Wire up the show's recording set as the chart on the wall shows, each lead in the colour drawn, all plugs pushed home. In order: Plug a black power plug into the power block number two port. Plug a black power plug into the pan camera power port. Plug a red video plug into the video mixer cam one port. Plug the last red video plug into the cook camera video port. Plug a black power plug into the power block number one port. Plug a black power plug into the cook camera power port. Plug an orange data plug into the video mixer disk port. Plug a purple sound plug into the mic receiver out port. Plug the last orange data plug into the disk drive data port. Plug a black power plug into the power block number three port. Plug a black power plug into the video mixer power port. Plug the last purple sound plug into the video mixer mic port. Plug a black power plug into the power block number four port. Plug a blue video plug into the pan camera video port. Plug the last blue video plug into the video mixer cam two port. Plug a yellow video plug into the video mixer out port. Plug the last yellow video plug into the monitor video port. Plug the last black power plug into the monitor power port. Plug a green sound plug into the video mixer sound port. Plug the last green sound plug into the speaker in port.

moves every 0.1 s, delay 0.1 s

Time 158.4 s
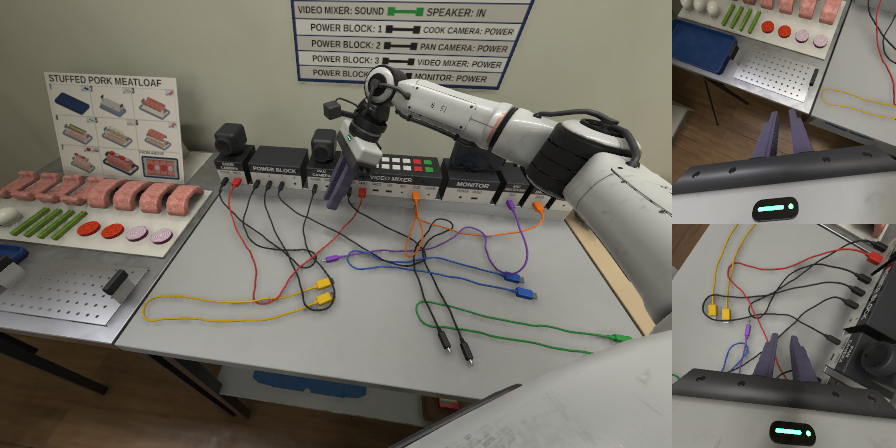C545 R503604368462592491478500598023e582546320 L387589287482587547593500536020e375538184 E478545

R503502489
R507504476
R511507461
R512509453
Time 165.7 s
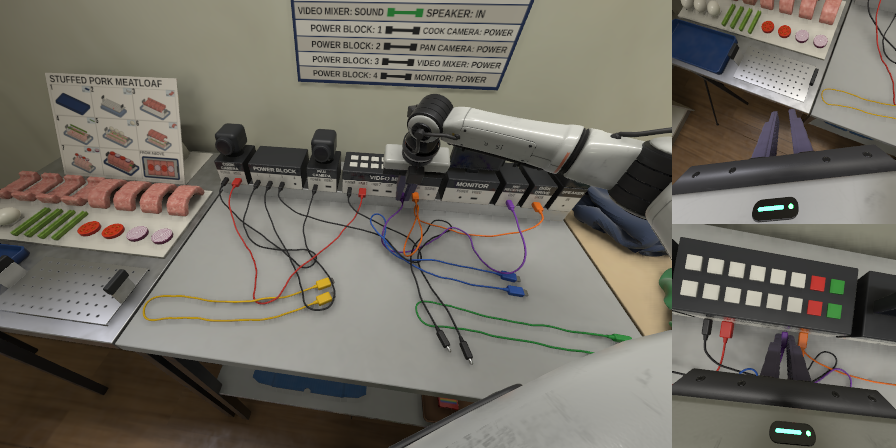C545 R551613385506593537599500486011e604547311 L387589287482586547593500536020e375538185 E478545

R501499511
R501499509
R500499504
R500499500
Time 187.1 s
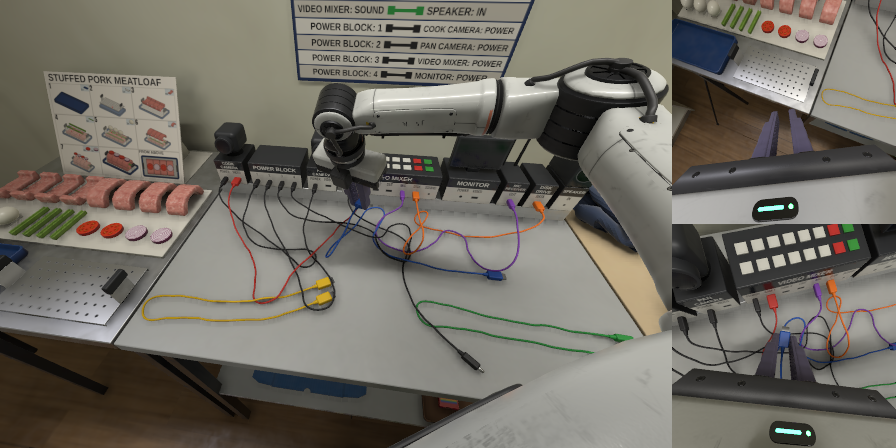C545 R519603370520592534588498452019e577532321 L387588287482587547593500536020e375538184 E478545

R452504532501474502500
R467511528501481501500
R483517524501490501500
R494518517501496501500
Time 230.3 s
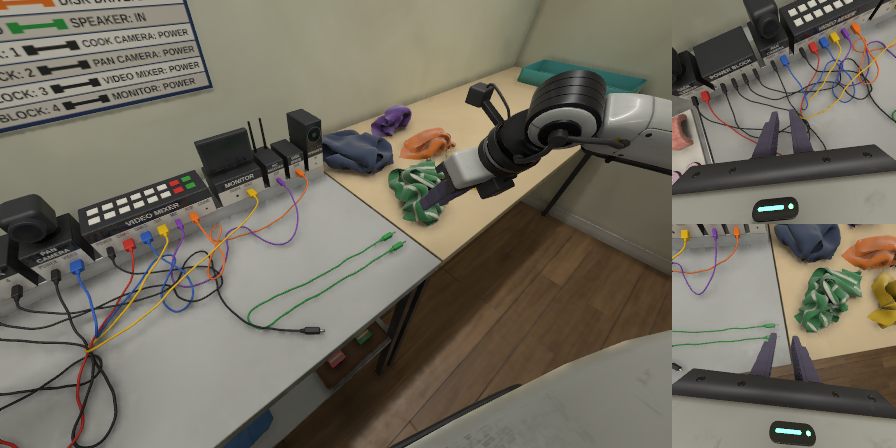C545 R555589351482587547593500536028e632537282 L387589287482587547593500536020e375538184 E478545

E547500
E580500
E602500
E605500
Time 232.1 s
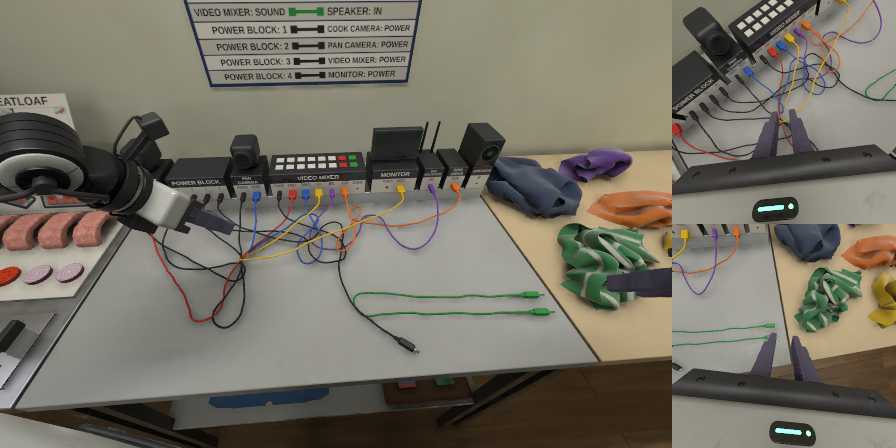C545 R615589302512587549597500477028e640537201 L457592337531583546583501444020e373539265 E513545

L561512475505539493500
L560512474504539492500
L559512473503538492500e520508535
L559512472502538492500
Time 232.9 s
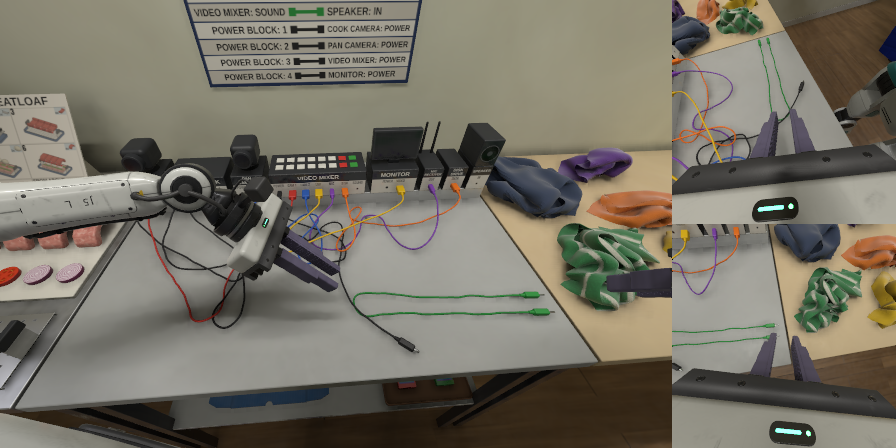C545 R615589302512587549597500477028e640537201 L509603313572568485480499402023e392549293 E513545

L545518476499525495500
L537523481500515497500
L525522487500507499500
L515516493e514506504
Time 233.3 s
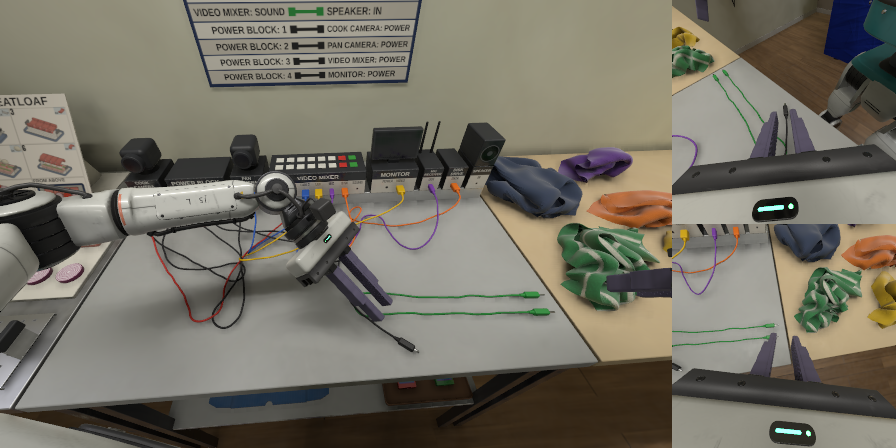C545 R615589302512587549597500477028e640537201 L529611302565562455444500417023e415560305 E513545

L507509497e505501502
hold
hold
hold
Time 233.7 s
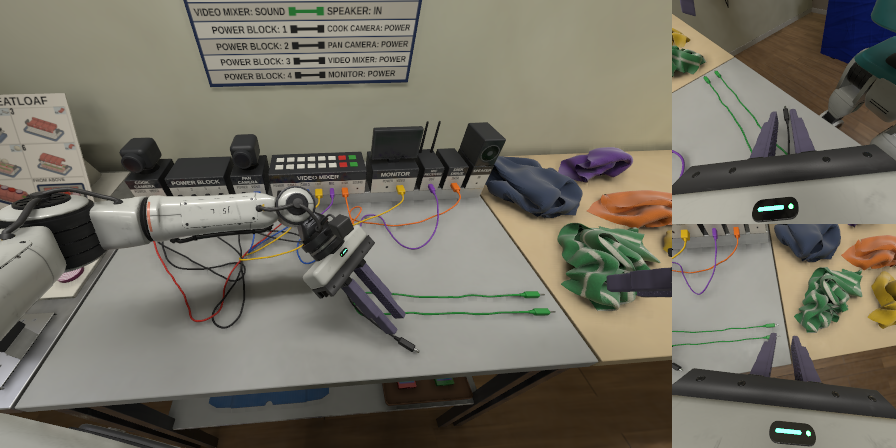C545 R615589302512587549597500477028e640537201 L533616300564562454442500419023e419562306 E513545

hold
L504503497500499500500
L508506494
L512510490500499500500
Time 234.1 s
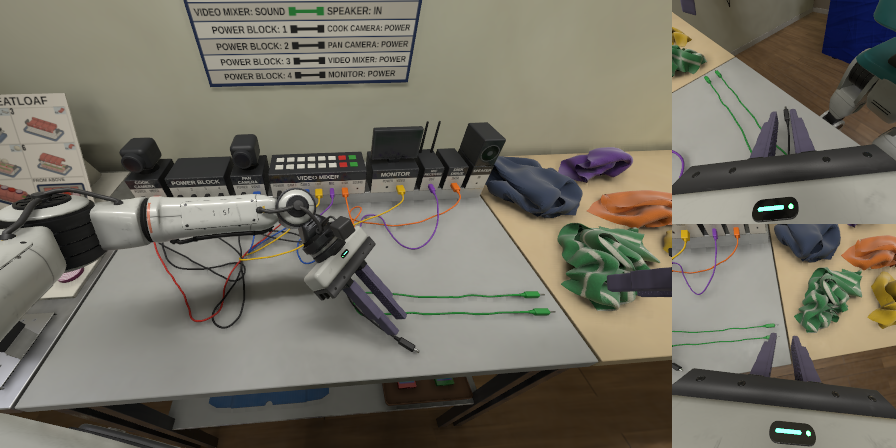C545 R615589302512587549597500477028e640537201 L534616299565562455443500418023e420562306 E513545

L514513489500498499500
L510515491
L505515495500499500500
L502512499
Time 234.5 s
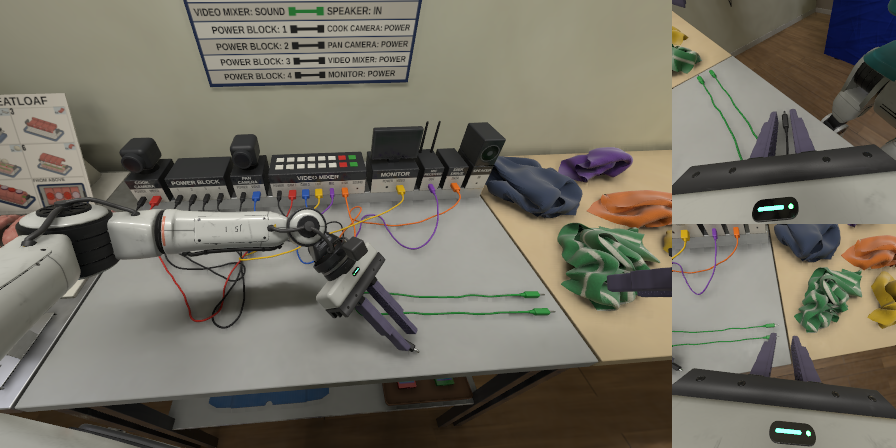C545 R615589302512587549597500477028e640537201 L539622295566561456444500417023e423566306 E513545

L501508499
hold
L500501500
L500500501500500500477
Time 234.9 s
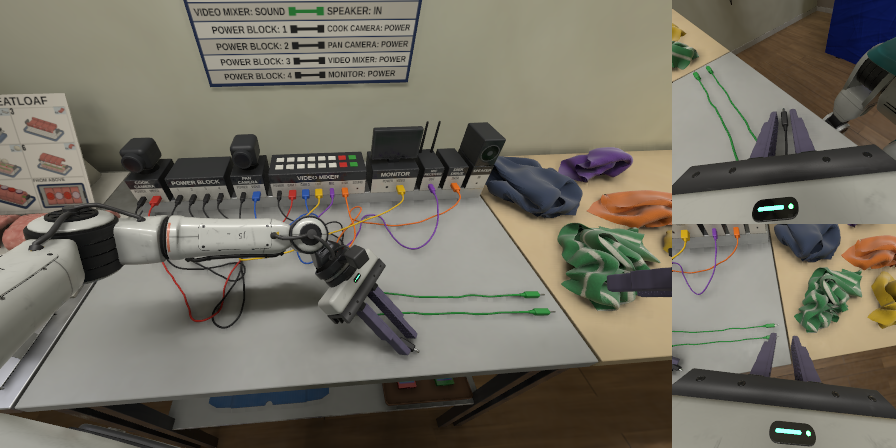C545 R615589302512587549597500477028e640537201 L539625295566561456445500417023e424567306 E513545

hold
hold
hold
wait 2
L498492501
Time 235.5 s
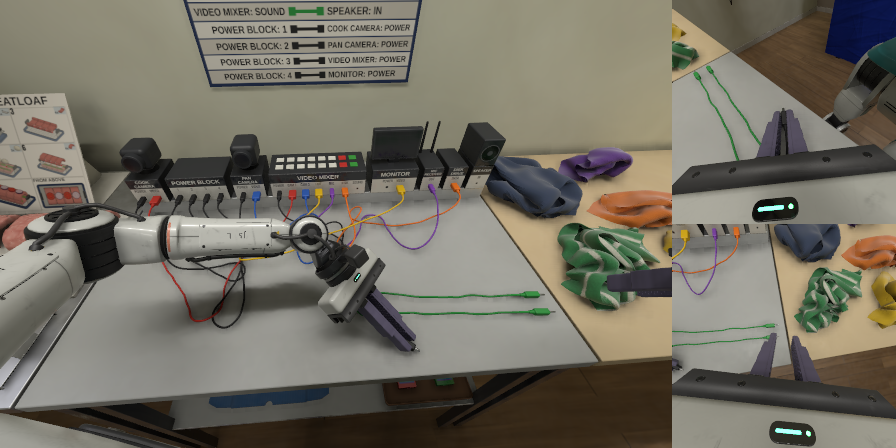C545 R615589302512587549597500477028e640537201 L539625295566561456445500417011e424567306 E513545

L496483502
L495473503500499500500
L497467504500495500500
L506471505500486501500
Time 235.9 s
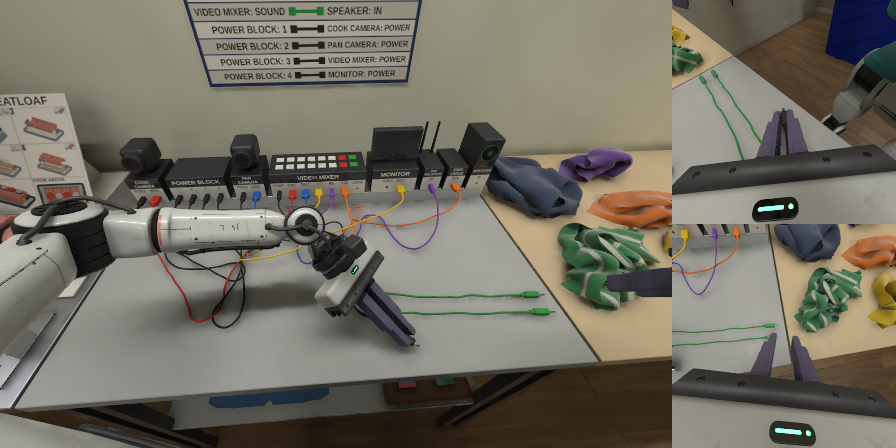C545 R615589302512587549597500477028e640537201 L538618296566561457445500416011e421564306 E513545

L514478505500477501500e491473504
L516485503500476499500e497468506
L514490502500479499500e502475506
L512493501499481500500e505494503
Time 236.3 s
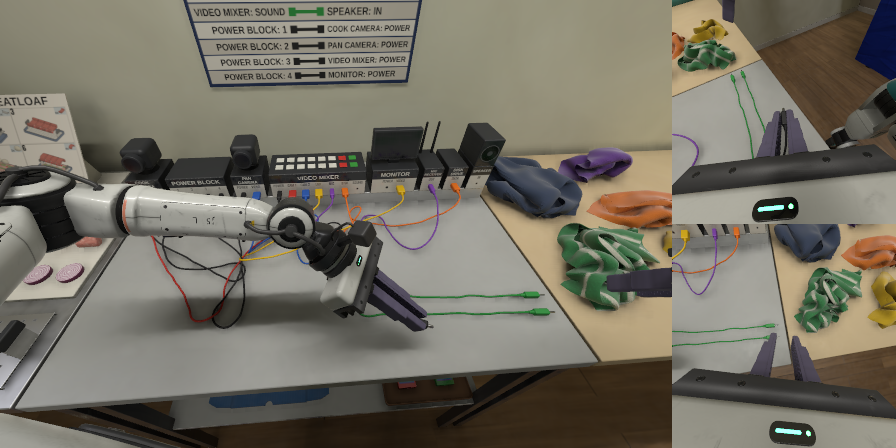C545 R615589302512587549597500477028e640537201 L542608298575562478471501404011e418553308 E513545

L512493504499481500500e505516499
L511491520500475500500e506529496
L508491538500467500500e511532496
L504491555500463499500e516527497
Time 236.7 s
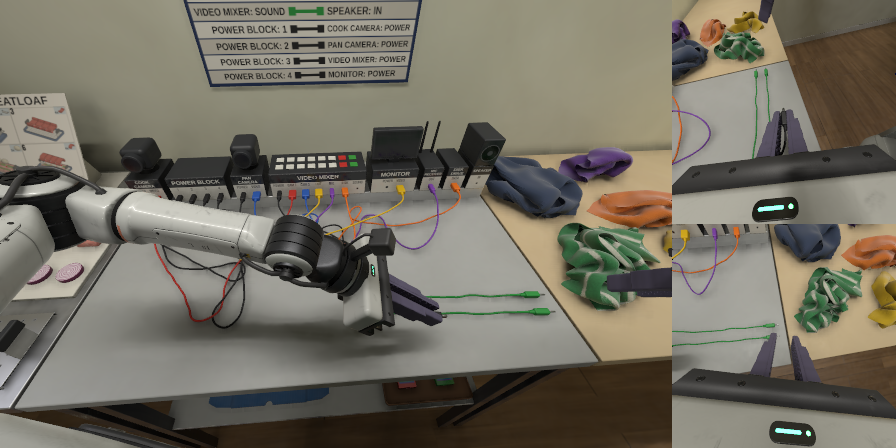C545 R615589302512587549597500477028e640537201 L548605301578562502502500400011e420556308 E513545

L500493565500463499500e521521499
L496497569500463500500e527511503
L495501569501462500500e534506506
L494501568501462500500
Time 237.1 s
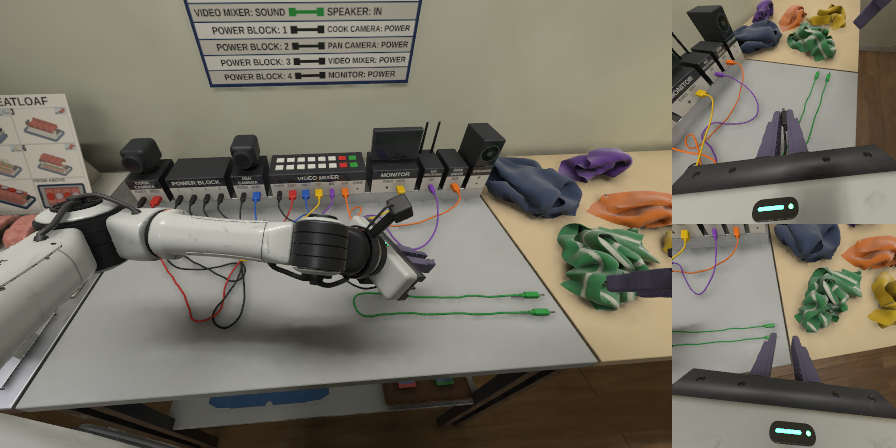C545 R615589302512587549597500477028e640537201 L548602327567562542554499416011e429565308 E513545

L493501566501463500500
L492503565500463501500e550494504
L492504563500464501500e554475507
L492502557500467501500e553467505
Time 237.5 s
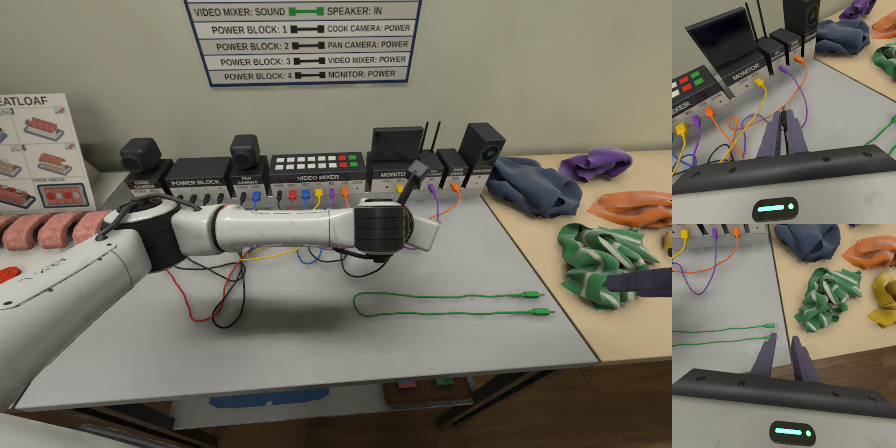C545 R615589302512587549597500477028e640537201 L546603356534562571590499457011e448566310 E513545

L492502551500471501500e552472498
L493507543500477500500e546479493
L495515534500485500500e536486491
L496517525500492500500e526490493
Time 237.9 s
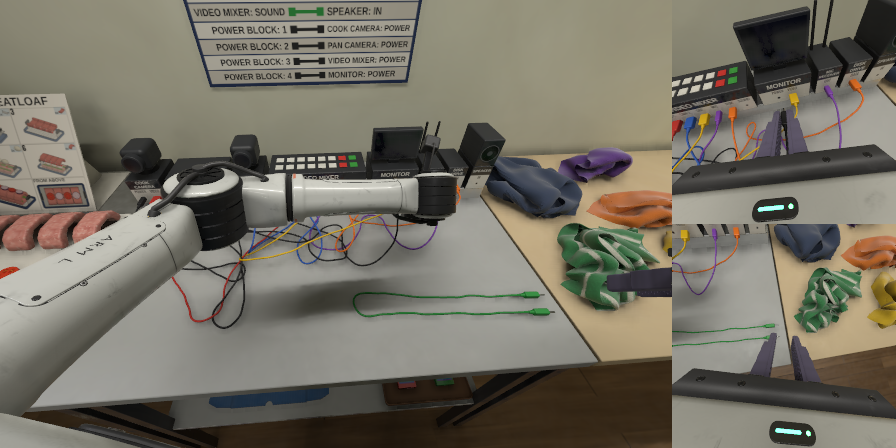C545 R615589302512587549597500477028e640537201 L544605378501562579600500499011e470554309 E513545

L497514516e514494496
L498509509e505498498
Le502498500
L500502501
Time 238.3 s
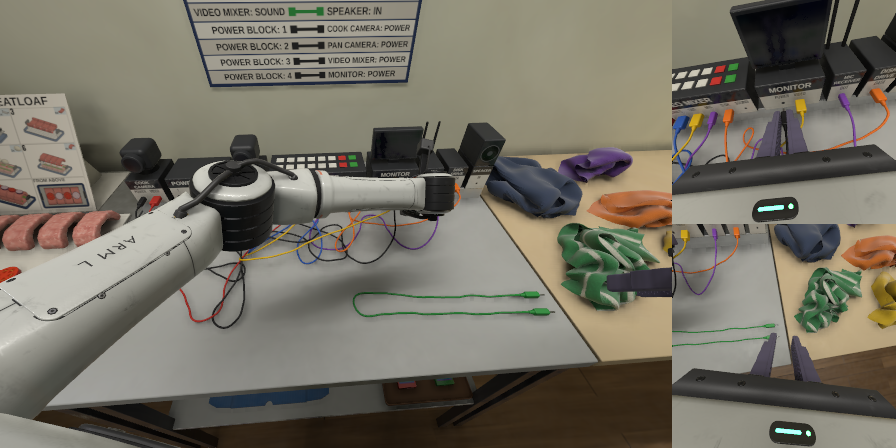C545 R615589302512587549597500477028e640537201 L543610386495561579600500506011e478552307 E513545

hold
hold
L499500500
hold
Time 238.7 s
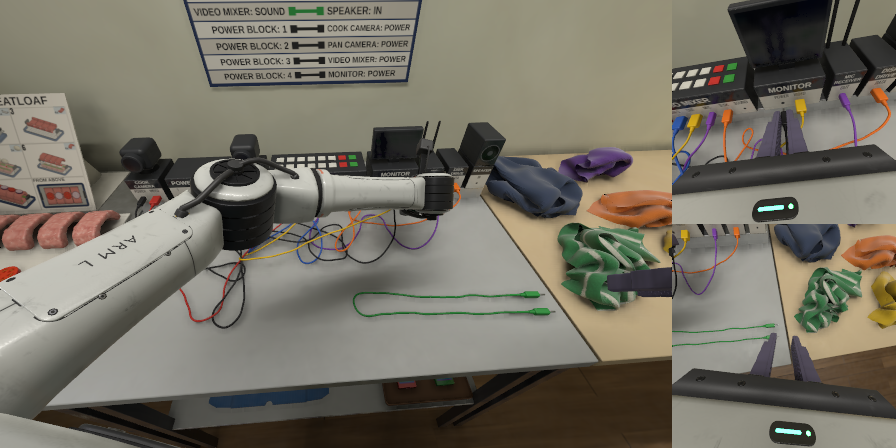C545 R615589302512587549597500477028e640537201 L543611386495562579600500506011e478551307 E513545

hold
hold
L499502506
L499503511
L499503511
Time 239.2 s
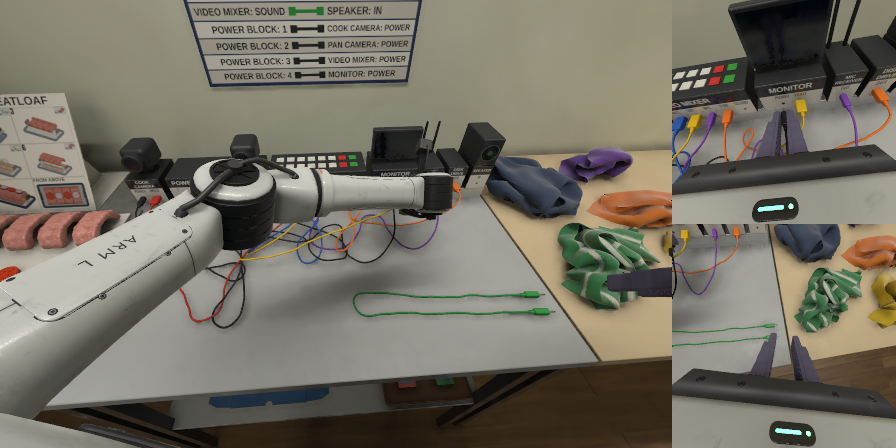C545 R615589302512587549597500477028e640537201 L543611387495562579600500506011e478551307 E513545

L500501509
L500500508
L498499511501500500500
L497502514
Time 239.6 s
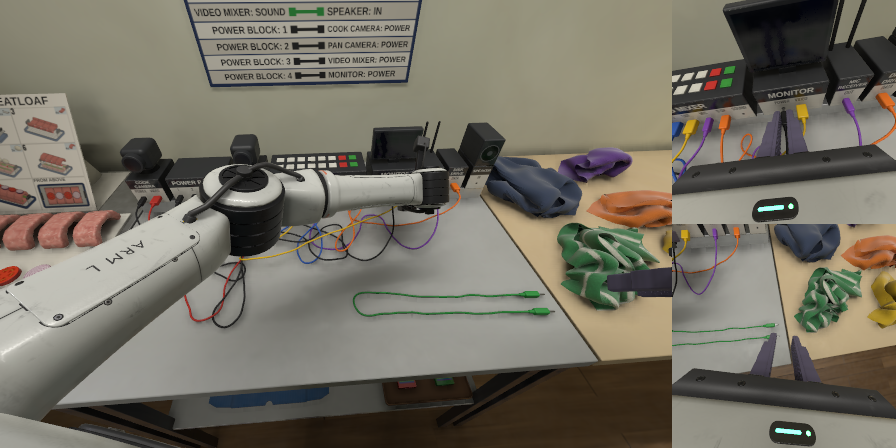C545 R615588302512586549597500477028e640537202 L543611391495562578600500506011e481552306 E513545

L497502514
hold
hold
L498502504
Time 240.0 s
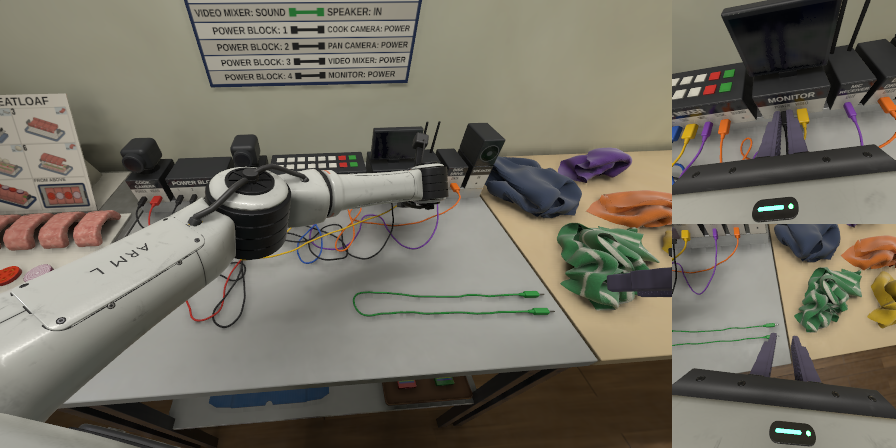C545 R615588302512586549597500477028e640537202 L543611393495562578600500506011e482552305 E513545

L498502500
L498501499
L499501499
hold
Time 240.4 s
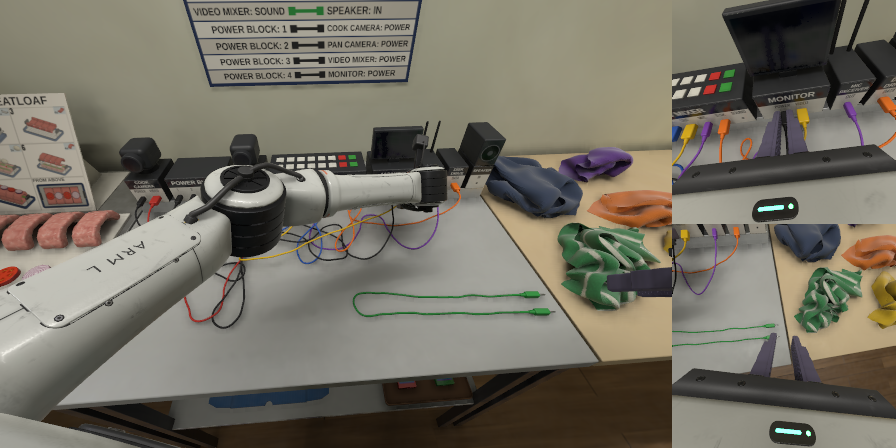C545 R615589302512587549597500477028e640537201 L543611392496561579600500506011e481552305 E513545

hold
L499501499500500500510
L499501499500500500509
hold
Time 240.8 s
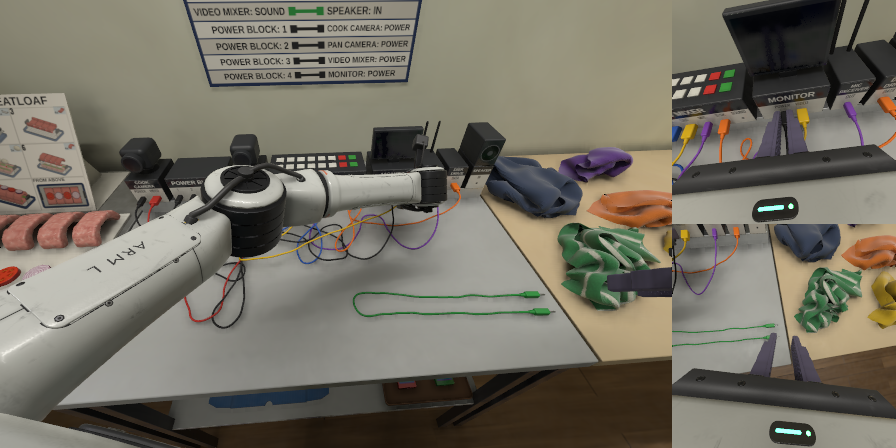C545 R615589302512587549597500477028e640537201 L543611392496561579600500506011e480552305 E513545

hold
R500501501500501500500 L500499499
R498503503501507500500 L500494496
R495507506503514499500 L500488491
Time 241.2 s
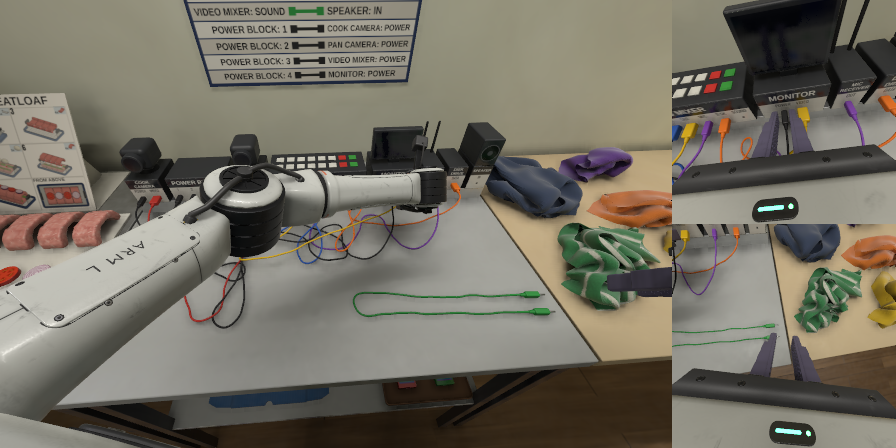C545 R615589302512587549597500476028e640537202 L542611392496561579600500506020e480552305 E513545

R493512511504524498500 L498480484499500500500
R491516514505532497494 L494476479
R489517515506536496500 L479480478497501500500
R489517514506537495500e481502578 L463486478496503500500
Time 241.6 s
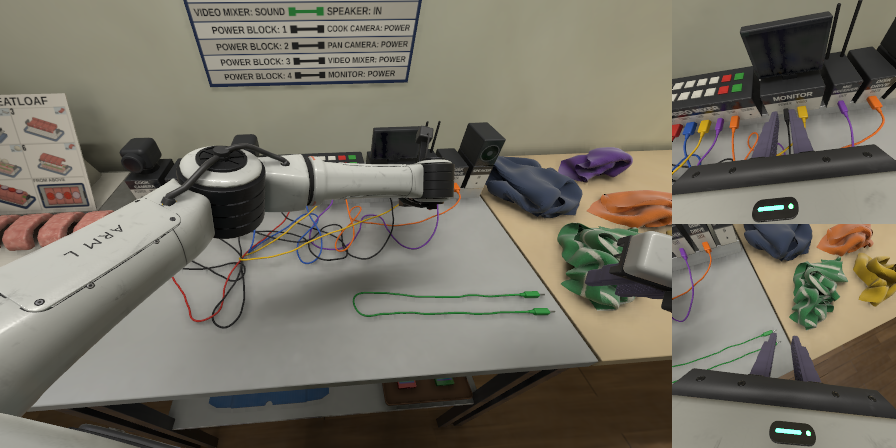C545 R613594306530583546584500446028e640536217 L541603385496562579600499506020e474547309 E513545

R489517514505537494500e471505579 L451490478495504500500
R488517512504537494500e463508574 L446493478494504500500
R487518511503536494500e456504567 L444495477493504501500
R487518511502534493500e452498559 L444493477493504501500
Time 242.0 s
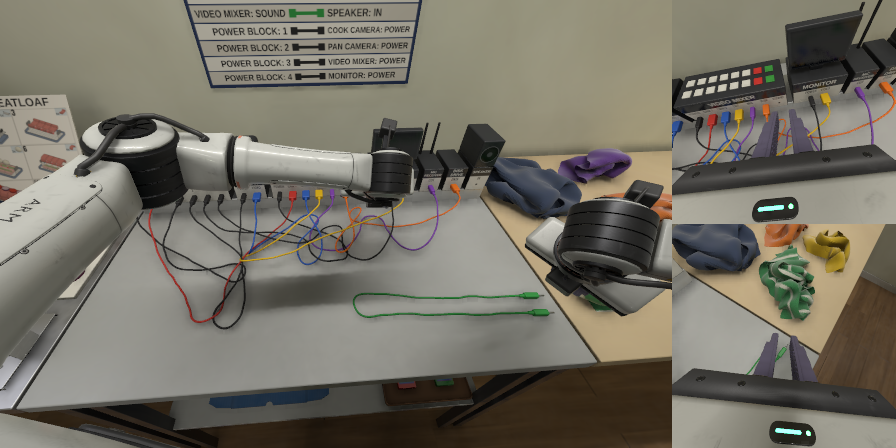C545 R608602312558577527542500409022e629539251 L522599376501567575600499500020e448542315 E513545

R487521512501527494500e454497547 L443493477493504501500
R488525513501518497500e461500534 L443494477493504501500
R492522513501509499500e473500521 L444495477493504501500
R495517510501503500500e485501511 L444494477493504501500
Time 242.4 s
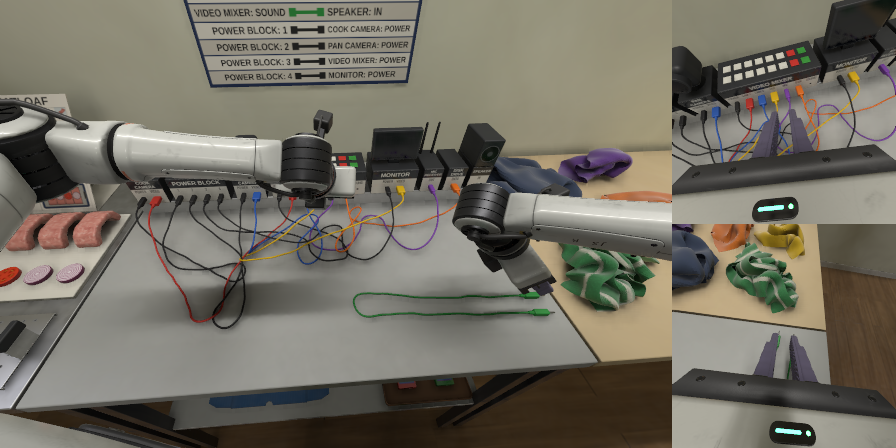C545 R603612317571571500502499400022e610539272 L497596366505573568600500493020e420537310 E513545

R498509505 L443494476493505501500
R499503502 L443494476493505501500
L443493477493504501500
L444493477493504501500
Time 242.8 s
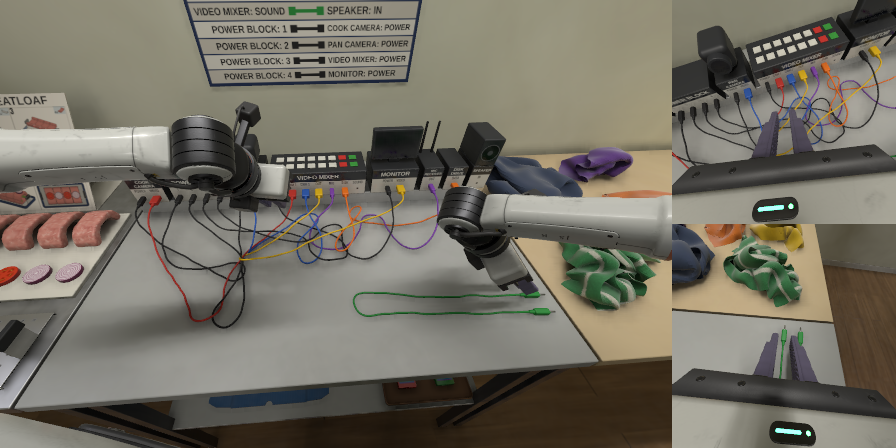C545 R601616320571571499499500400022e605539275 L473593356509579560599500486020e394535295 E513545

L444494477494504501500
L446494478494504502500
L457495482495504502500
L471496488496503501500
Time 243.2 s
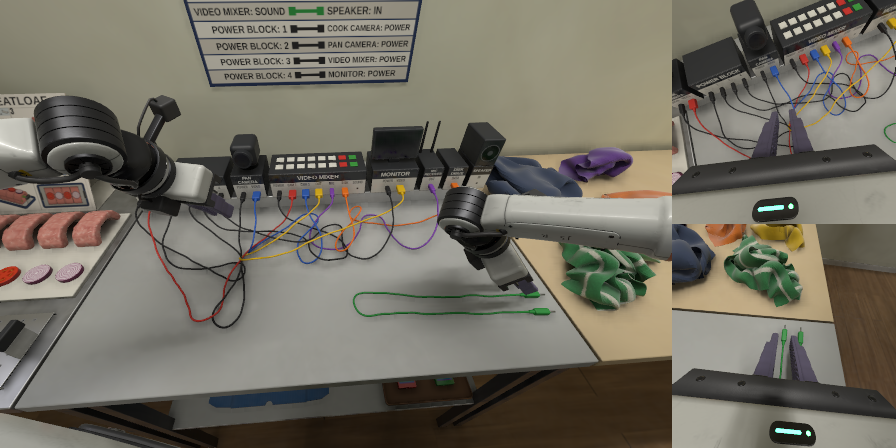C545 R601616320571571499499500400022e605539275 L448590346511585552598500480020e376536272 E513545

L485499494
hold
hold
hold
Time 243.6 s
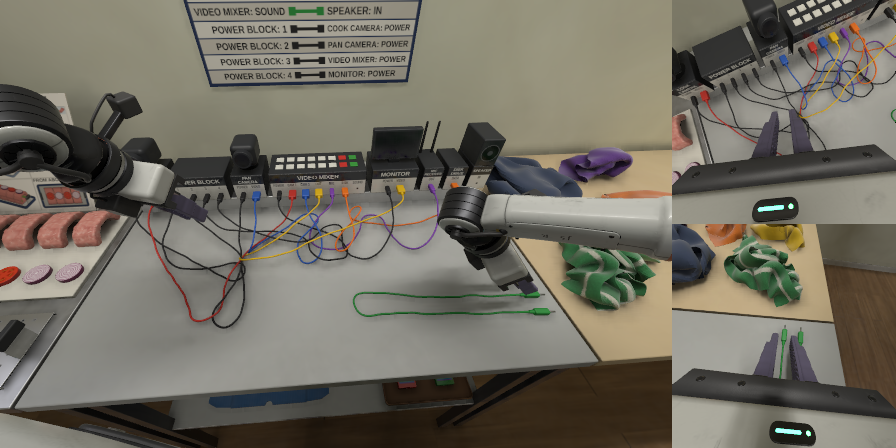C545 R601616320571571499499500400022e605539275 L440589343512586549597500477020e373537264 E513545

R505503499
R510506499
R515510499500499500500
R518513499
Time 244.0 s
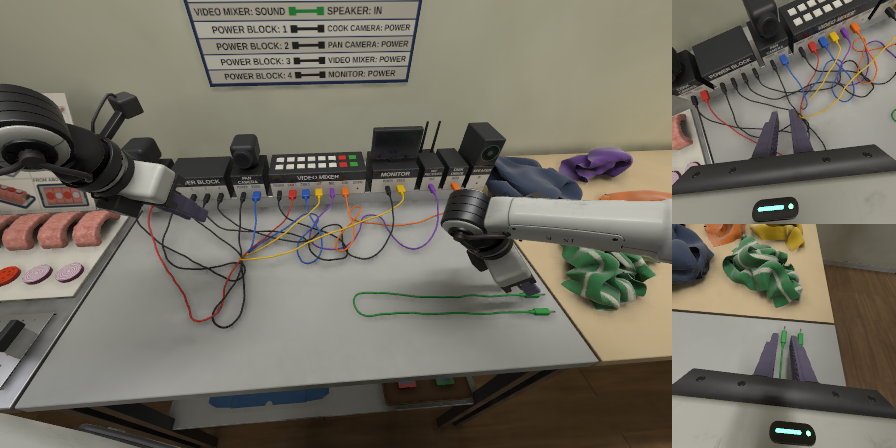C545 R603617320571571499499500400022e606539274 L440589343511586549597500477020e373537264 E513545

R514515499
R508515500
R503512500
R501508500
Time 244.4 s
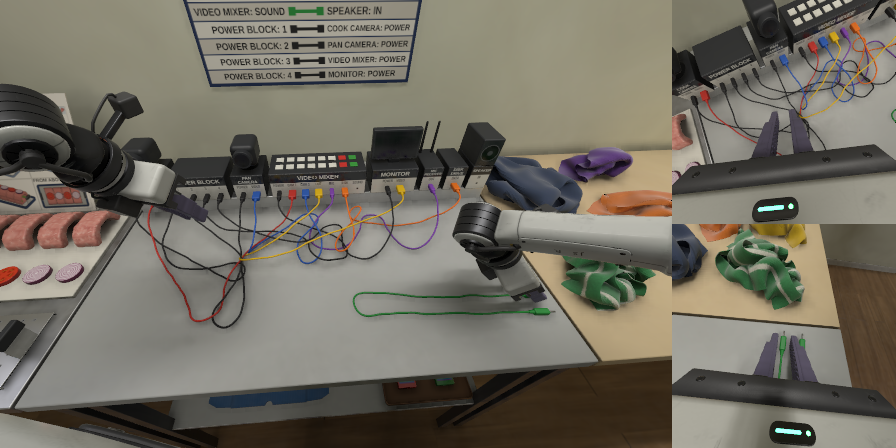C545 R609623320571571500500500400022e609542272 L440589343511587549597500477020e373537265 E513545

hold
hold
R499500500500500500478
hold
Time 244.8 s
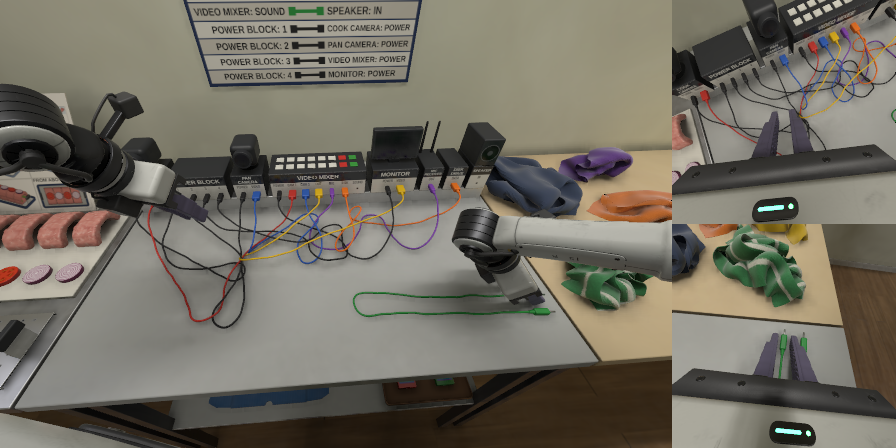C545 R610625320571571500500500400022e609543272 L440589343511587549597500477020e373537265 E513545

R500500500
hold
hold
hold
R498492500
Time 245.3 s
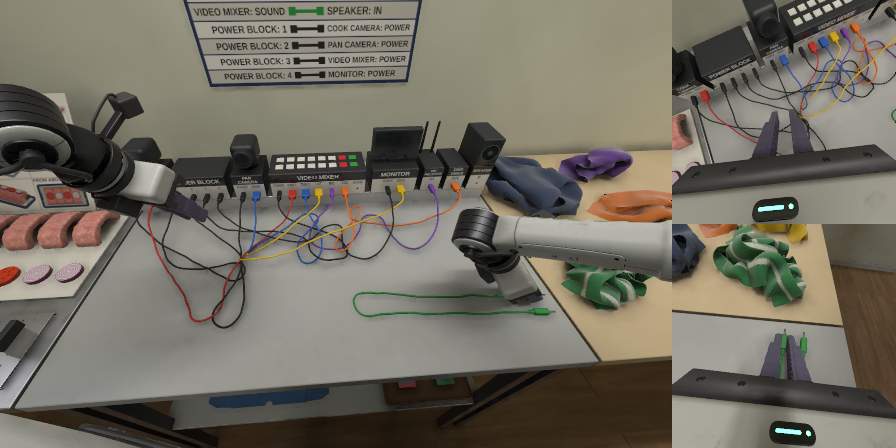C545 R609625320571571500500500400011e609543272 L440589343511587549597500477020e373537265 E513545

R495482500
R490472502500498500500
R485465506500495500500
R475465515500488500500
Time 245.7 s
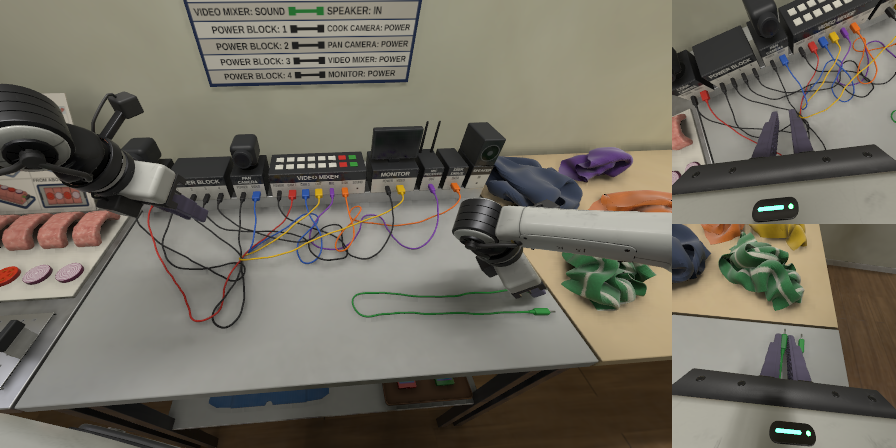C545 R607618320571571501501500400011e609539272 L440589343511587549597500477020e373537265 E513545

R465469525499479500500
R457476533500474500500
R452484537500471500500e481485510
R448492538500470500500e479490511
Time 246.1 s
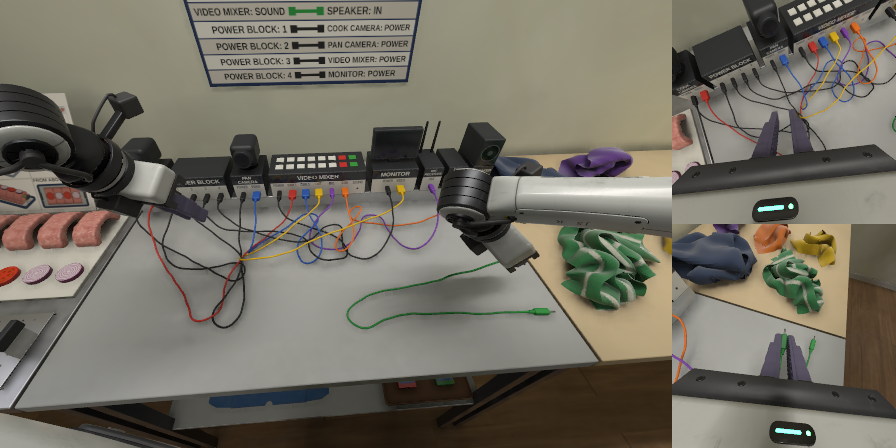C545 R593605330567571520529500404011e605532275 L440589343511587549597500477020e373537265 E513545

R446498539500470500500e480495510
R446500539501469501500e483498508 L500500500
R445501538501469501500e486498506
R445501538501469501500
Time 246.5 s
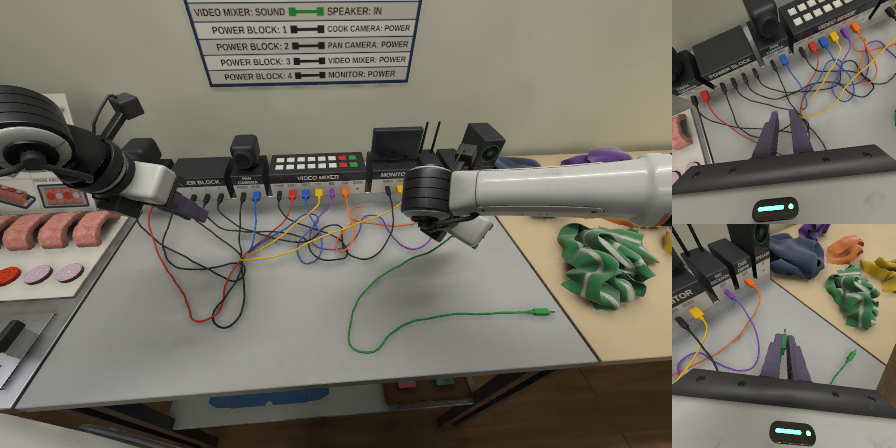C545 R570603347552571548568499427011e596529279 L440589343511587549597500477020e373537265 E513545

R444501538500469501500
R443501537500469501500
R444501536501470501500e486504505
R446502535501471501500e485506505
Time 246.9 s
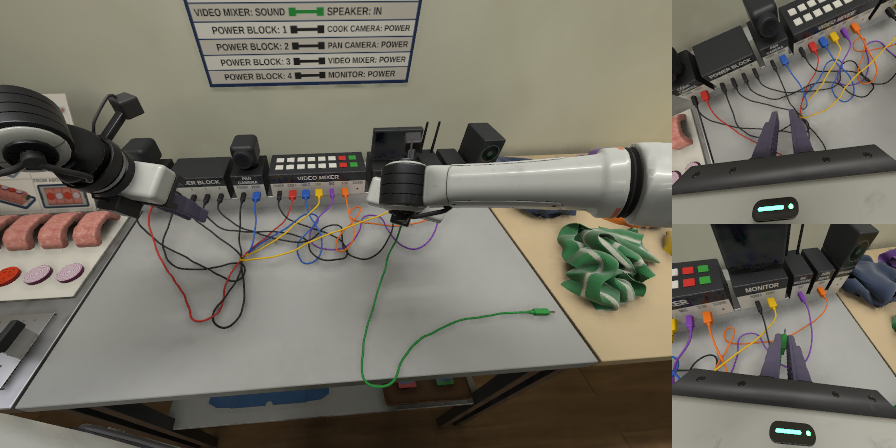C545 R545603364525571565594499465011e589530282 L440589343511587549597500477020e373537265 E513545

R450503533501473501500e483510506
R464511529500481501500e483515505
R480517524501489501500e485517504
R492518517501495501500
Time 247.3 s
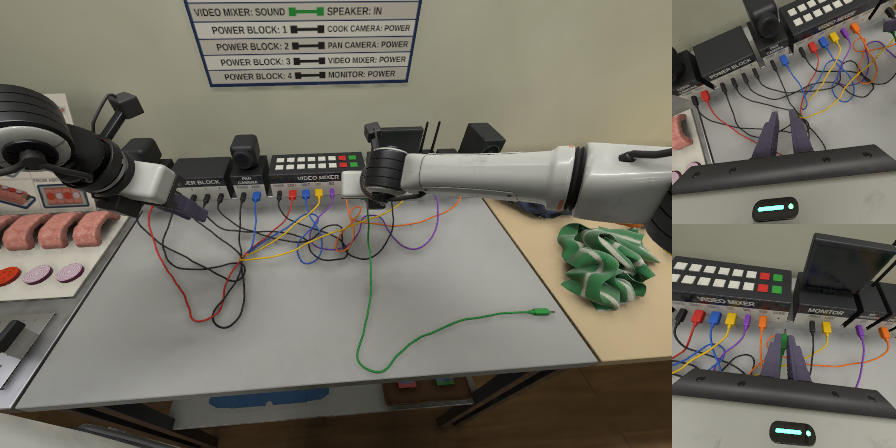C545 R525605378500571570600499501011e580534285 L440589343511586549597500477020e373537265 E513545

R498514511
R501509505
hold
hold
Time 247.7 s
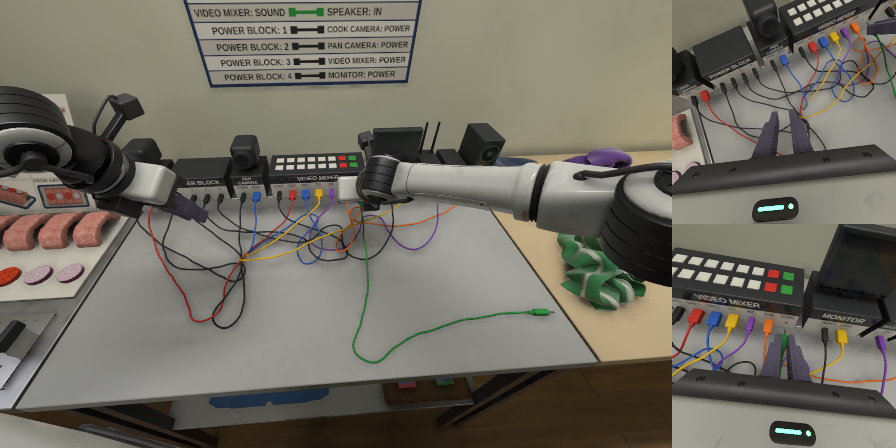C545 R522611384496571571600500506011e576540286 L440589343511587549597500477020e373537264 E513545

hold
hold
R500501506
R500502511
R499502511
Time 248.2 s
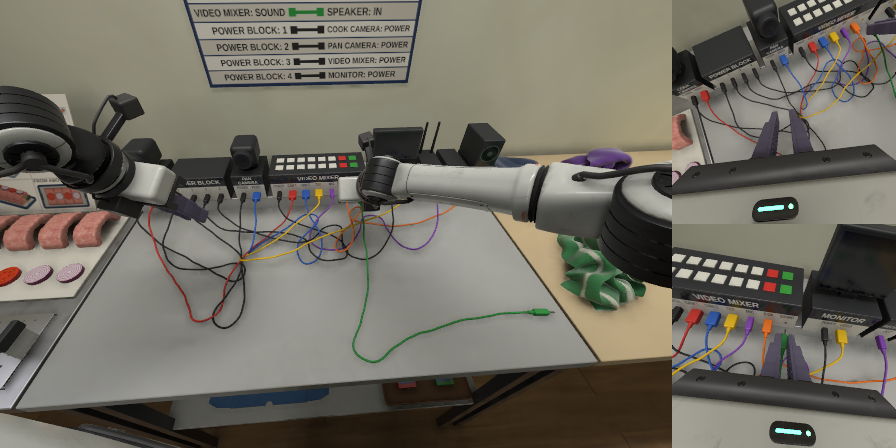C545 R523612384496571571600500506011e575540286 L440589343511587549597500477020e373537264 E513545

R500501509
R499500508
R500500508
R500500510
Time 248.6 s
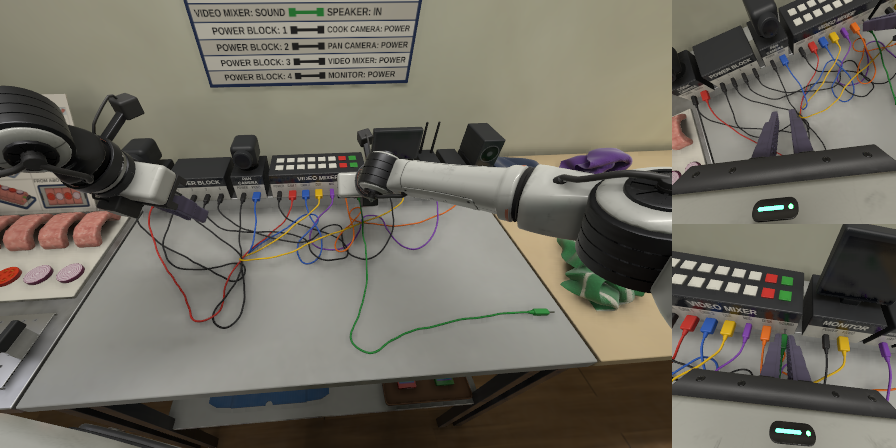C545 R522612389496571570600500506011e572542287 L440589343511586549597500477020e373537265 E513545

R500500510
hold
hold
hold
